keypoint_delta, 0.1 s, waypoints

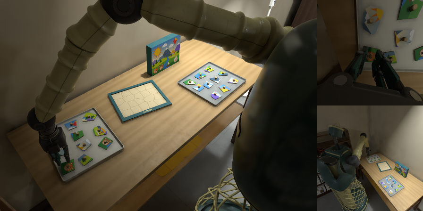R -389 793 519, 1 100 0, 93 -1 38, 22. Base. Camera 859, 0 69 72, 100 0 0

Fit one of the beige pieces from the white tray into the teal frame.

R500501500499501501499501501 B500500500
